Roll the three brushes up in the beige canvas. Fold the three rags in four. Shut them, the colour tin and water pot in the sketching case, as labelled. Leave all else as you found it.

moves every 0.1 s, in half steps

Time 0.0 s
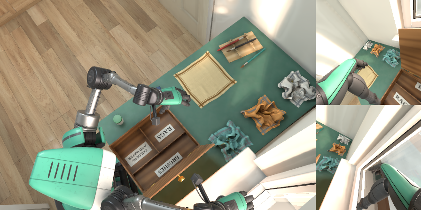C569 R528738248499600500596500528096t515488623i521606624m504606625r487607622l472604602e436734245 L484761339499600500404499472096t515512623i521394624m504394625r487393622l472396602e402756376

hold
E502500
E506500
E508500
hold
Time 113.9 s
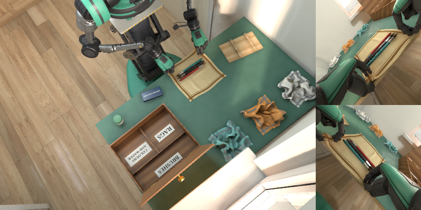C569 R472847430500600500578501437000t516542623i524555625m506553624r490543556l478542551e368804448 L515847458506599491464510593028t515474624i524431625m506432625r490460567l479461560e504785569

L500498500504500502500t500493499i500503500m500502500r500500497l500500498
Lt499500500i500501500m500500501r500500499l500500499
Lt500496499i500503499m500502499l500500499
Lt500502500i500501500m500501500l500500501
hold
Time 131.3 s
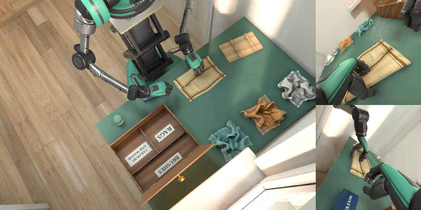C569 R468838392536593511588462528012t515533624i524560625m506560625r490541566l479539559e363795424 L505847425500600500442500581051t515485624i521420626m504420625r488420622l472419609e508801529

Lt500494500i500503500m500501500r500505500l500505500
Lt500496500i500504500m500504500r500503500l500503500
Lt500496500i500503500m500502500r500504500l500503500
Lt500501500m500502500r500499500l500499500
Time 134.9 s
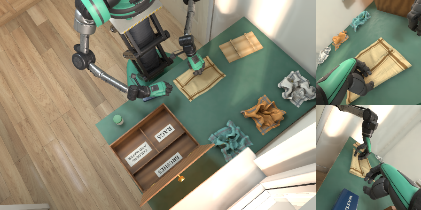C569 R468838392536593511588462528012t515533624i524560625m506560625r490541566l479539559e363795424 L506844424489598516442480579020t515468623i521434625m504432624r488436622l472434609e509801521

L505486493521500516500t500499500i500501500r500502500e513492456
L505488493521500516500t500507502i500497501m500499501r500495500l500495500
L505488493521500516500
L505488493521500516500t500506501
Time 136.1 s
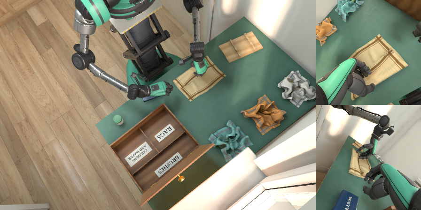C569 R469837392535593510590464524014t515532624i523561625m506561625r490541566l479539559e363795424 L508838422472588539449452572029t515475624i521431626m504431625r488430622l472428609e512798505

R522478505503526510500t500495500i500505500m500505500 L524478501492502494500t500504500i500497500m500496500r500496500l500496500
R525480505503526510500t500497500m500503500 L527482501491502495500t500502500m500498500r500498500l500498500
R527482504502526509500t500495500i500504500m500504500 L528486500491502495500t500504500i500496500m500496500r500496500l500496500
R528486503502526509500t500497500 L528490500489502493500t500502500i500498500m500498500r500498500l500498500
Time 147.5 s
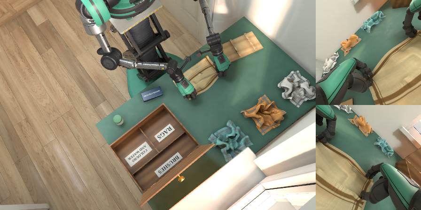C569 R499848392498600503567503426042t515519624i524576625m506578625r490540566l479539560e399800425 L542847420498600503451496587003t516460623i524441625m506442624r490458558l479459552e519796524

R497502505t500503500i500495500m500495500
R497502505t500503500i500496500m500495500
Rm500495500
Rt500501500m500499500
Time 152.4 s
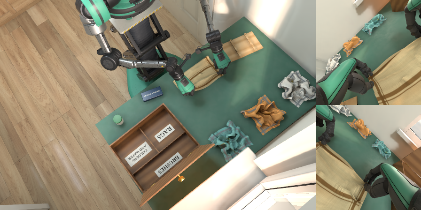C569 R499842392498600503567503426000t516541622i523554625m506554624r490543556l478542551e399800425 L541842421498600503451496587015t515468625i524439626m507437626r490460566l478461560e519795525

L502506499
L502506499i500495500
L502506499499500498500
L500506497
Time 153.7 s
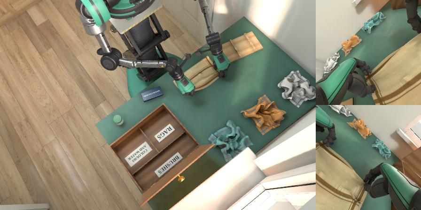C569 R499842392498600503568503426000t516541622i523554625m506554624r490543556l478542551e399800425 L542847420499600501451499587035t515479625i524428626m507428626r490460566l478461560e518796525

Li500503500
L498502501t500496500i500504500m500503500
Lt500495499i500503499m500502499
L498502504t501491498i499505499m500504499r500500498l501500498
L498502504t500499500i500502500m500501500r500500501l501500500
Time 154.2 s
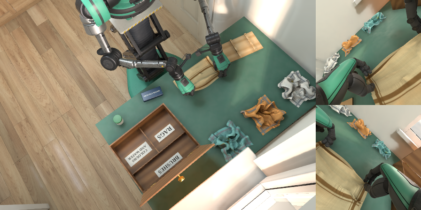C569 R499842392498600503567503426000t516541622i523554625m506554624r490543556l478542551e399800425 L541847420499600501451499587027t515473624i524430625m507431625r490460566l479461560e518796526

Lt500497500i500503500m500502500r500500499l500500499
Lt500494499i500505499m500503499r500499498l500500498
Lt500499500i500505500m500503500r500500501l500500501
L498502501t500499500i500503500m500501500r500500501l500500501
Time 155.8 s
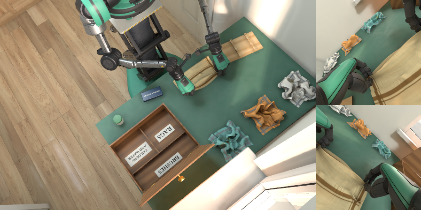C569 R499842392498600503568503426000t516541622i523554625m506554624r490543556l478542551e399800425 L541848421499600501451499587003t516459622i523440624m506441623r490460560l479461555e518796526

L500498503m500502500l500499498
Lt500498499r500499497l500499498
Lt500498499i500502499m500502500l500499498
L500500500m500502500
Lt500498500r499499499l500499499
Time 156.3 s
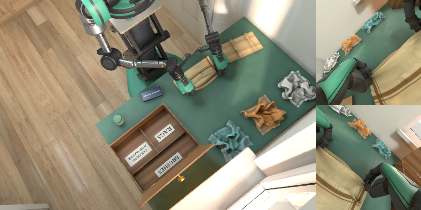C569 R499842392498600503568503426000t516541622i523554625m506554624r490543556l478542551e399800425 L541848421499600501451498587000t516457621i523443624m506444623r490459557l479459552e518796527

Ll500499499
Lr500499499
Li500502500r500498499
Lm500502499
Lt500498499
L498492501i499502500m500502500
L497484503
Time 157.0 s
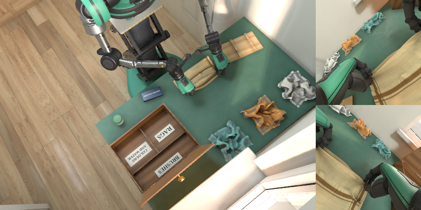C569 R499842392498600503567503426000t516541622i523554625m506554624r490543556l478542551e399800425 L541847421499600501451499587000t516456621i523443624m506444623r490457556l478458551e518796527

L497480503
L497480503t500496499i500502499
L500478503
L500480503
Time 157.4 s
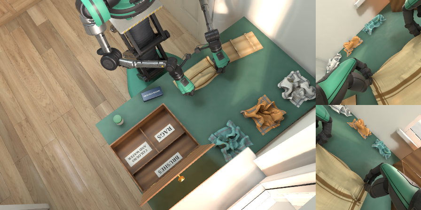C569 R499842392498600503568503426000t516541622i523554625m506554624r490543556l478542551e399800425 L540843422499600501451499587000t516457622i523443624m506445624r490457556l478458551e519796528

L498486501m500502499
hold
hold
hold
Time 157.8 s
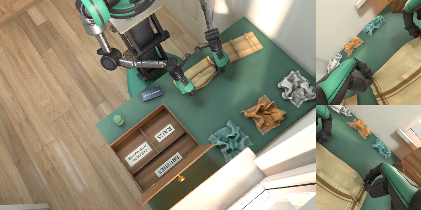C569 R499842392498600503567503426000t516541622i523554625m506554624r490543556l478542551e399800425 L540841422499600501451499587000t516456622i523443624m506445624r490457556l478458551e519796528

R495484507496500498500 L495486507499502498500
R490472513495498497500 L490472513496502495500
R485466520493498495500 L486466517493502495500
R482468523493498495500 L484466521493502495500
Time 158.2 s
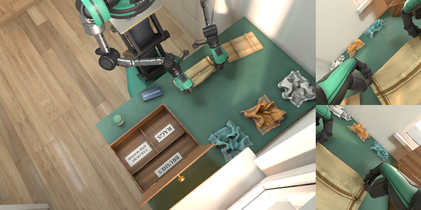C569 R497838394500600500568500427000t516541622i523554625m506554624r490543556l478542551e397800425 L539837424501600498452502588000t516456622i523443624m506445624r490457556l478458551e519795531

R482470525493498495500 L482470523495502497500
R482474528493498495500 L481474524496502495500
R479478528493498495500e473502502 L481478527495502494500e501490536
R477482529495498497500 L479482528493500495500e499488540
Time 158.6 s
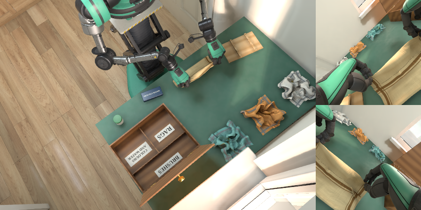C569 R493832400505600494569493428000t516541622i523554625m506554624r490543556l478542551e391801427 L535831430505600494454508588000t516456622i523443624m506445624r490457556l478458551e519793538

R477484529495498497500 L477486529495500497500
R478488534493498495500 L476488530495502497500
R476494533493500495500 L476494533495502497500
R476498533493500495500 L477498532495502497500
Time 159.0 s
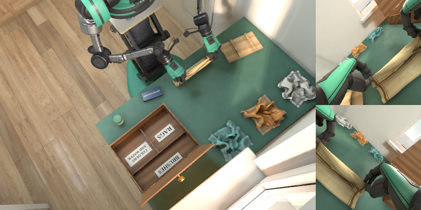C569 R489830406508599490569488429000t516541622i523554625m506554624r490543556l478542551e384802429 L530829435507599490454512588000t516456622i523443624m506445624r490457556l478458551e518791547

R477502532493500495500 L477502529495502494500
R479504528492498496500 L479504528492502494500
R482508525492500496500 L481508527492500494500
R482512525492500494500 L482512525493500495500
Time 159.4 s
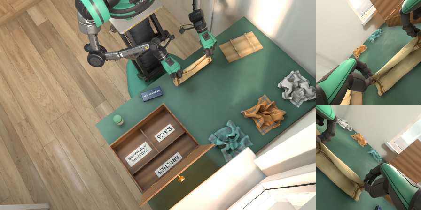C569 R485830412511598485569482430000t516541622i523554625m506554624r490543556l478542551e378803433 L526830441511598485456519588000t516456622i523443624m506445624r490457556l478458551e514789556

R484516524492500494500 L482516523493500495500
R484518524492500494500 L482518523492500494500
R485520520493500495500 L484520521492500494500
R485522520493500495500 L485522520492500494500
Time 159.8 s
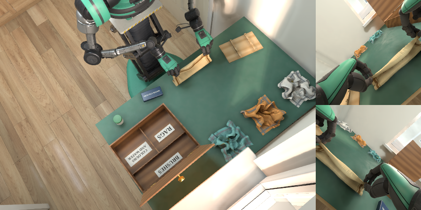C569 R482834416515597480568475431000t516541622i523554625m506554624r490543556l478542551e372803436 L523833446515597479457525586000t516456622i523443624m506445624r490457556l478458551e509788562

R487522519491500495500 L487524519493500495500
R488524517491500495500 L487526519493500495500
R489528515492500494500 L488526517492500494500
R490528513492500494500e484498506 L490528513492500494500
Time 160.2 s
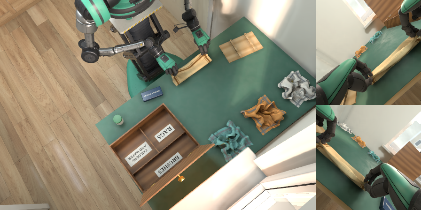C569 R479840420520594473567467433000t516541622i523554625m506554624r490543556l478542551e368802440 L520839449519594473458532585000t516456622i523443624m506445624r490457556l478458551e501788567

R492530512493500495500 L491530511492500494500
R494528508493500495500 L494530508493500495500
R497518505 L497518505495500497500
hold
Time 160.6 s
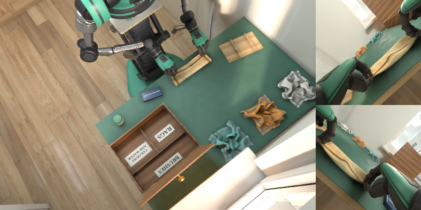C569 R478844421522593470566463434000t516541622i523554625m506554624r490543556l478542551e366802441 L519843451522593470459537583000t516456622i523443624m506445624r490457556l478458551e494789569

hold
hold
hold
hold
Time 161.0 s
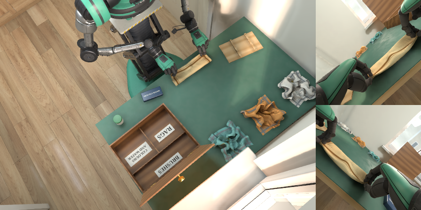C569 R478844422522593470566463434000t516541622i523554625m506554624r490543556l478542551e366802441 L519843451522593469459537583000t516456622i523443624m506445624r490457556l478458551e493789569

R500502497511500507500 L502502499511500507500
R502504496520500515500 L502504496520500515500
R503506495525500518500 L502504496525500518500
R505506496525500518500 L503506497527500519500
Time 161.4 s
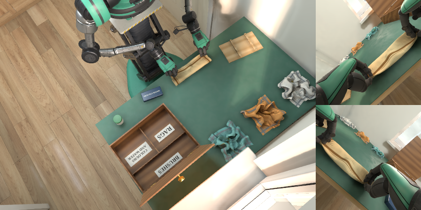C569 R478845421513598483569479430000t516541622i523554625m506554624r490543556l478542551e369803439 L519845451513598482456522587000t516456622i523443624m506445624r490457556l478458551e502788566

R502506499525500518500 L503506497527500519500e560496466
R500506497527500519500 L502506499527500519500
R500508497527500519500 L502506499527500519500
R502506496524500516500 L502506499524500519500t500497499
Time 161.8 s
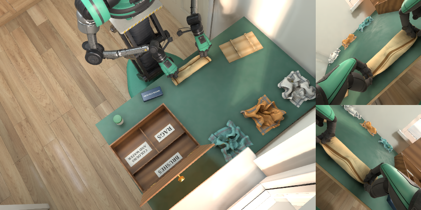C569 R478847422501600499570498429000t516541622i523554625m506554624r490543556l478542551e374803437 L519846451501600499455502589000t516456622i523443624m506445624r490457556l478458551e512788558

R500504500515500511500t500503499i500498499m501500500r500499502l500499501 L500502500515500511500t500498500m500501500
R498500504t500497501i500503500m501504501r500499504l501499503 L498500504i500502500
R494500508t499492502i500506501m501507502r500499506l501498507 L495498507t499501500i500501500m500499500r500501502l500501501
R492498506i500506501r500499505l500499505 L495498507t499507502i500498501m500497501r500501504l501501503
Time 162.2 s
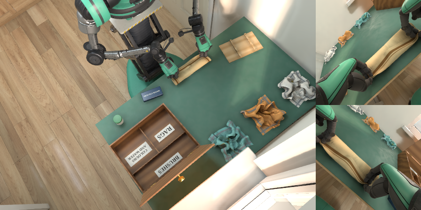C569 R477847423496600505570506429007t515537624i523558625m507559625r490541561l479540555e376804436 L518847452496600505455494589000t516457622i524443624m506444624r490457557l478459551e514789556

R494500505t500490502i500508501m500507501l500499503 L495500507t499514502i500493501m500492501r500504507l501502507
R494500505t500494500r500500502l500500502 L498500507m500492501r500502508l500501505
R494500508r500500502 L496500508
R492500512l500500502 L492500512i500498500l500500502
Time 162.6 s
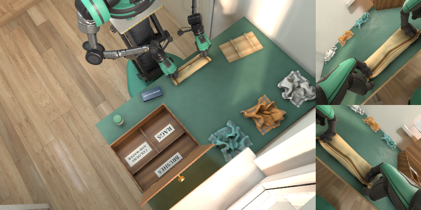C569 R476847424497600505570506429019t515530624i523564626m507564625r490541564l478539558e375803437 L518847453496600505455494589018t515470624i524437625m506436625r490460565l478460557e514788558

R490500513r500500502 L489500512
R490500513l500500501 L489498512r500500501
R490500513r500499501 L490500513l501500501
R492500512r500499501 L490500513
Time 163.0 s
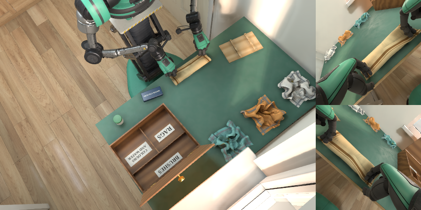C569 R474847426497600505570506429020t515529624i523565626m507564626r490541565l478539559e373803438 L516847456496600505455494589020t515470624i524436625m506436625r490460566l478461559e513787560

R492500512 L492500512
R490500513 L490500513
R489500515e490498498 L490500513
R490500513i501499499 L490500513
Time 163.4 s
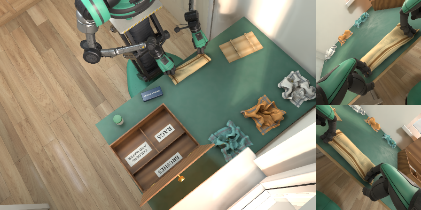C569 R472847429497600505570506429020t515529624i523565626m507564625r490540566l478539559e371803439 L514847459496600505455494589020t515471624i524436625m506436625r490460566l479461559e512785563

R492500512 L492500512
R490500513 L490498513
R489500512 L490500513
R489498512 L490498513
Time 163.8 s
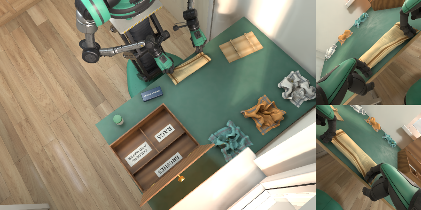C569 R470847432497600505570506429020t515529624i524564625m507564625r490540566l478539559e369803439 L512847462496600505455494589020t515471624i524436625m506436625r490460566l479461559e512784565

R492488509 L492488509
R495476507 L497476505
R498470504 L498470504
R498472504 L497472503
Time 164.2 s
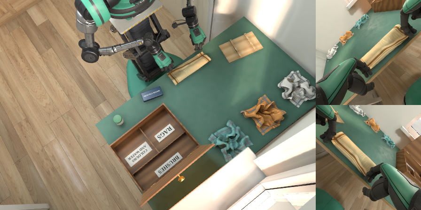C569 R469843433497600505570506429020t515529624i524564625m507564625r490540566l478539559e368803440 L511842463496600505455494589020t515471624i524436625m506436625r490460566l479461559e512782567

R498482501 L497482503
hold
hold
hold
